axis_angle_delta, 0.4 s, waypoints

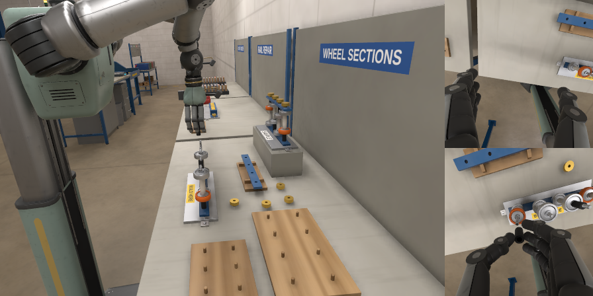R 401 54 215, 1 0 -100, -27 -96 0, 13, tips 0 -15 145, 23 14 146, 0 15 147, -23 12 146. L 425 330 302, 0 0 -100, 0 -100 0, 126, tips 0 76 145, 23 -74 147, 0 -74 147, -23 -74 147. Base. Camera 332 -915 488, 15 93 -35, 98 -17 -5

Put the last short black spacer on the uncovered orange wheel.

right position: 0.1 0.0 0.0; gripper: 0.0; thumb: 0.0 0.4 -0.1; index: 0.0 -0.1 0.0; middle: 0.0 -0.3 -0.1; ring: 0.0 0.0 0.0
left position: 0.0 0.1 0.0
base: 0.0 0.0 0.0
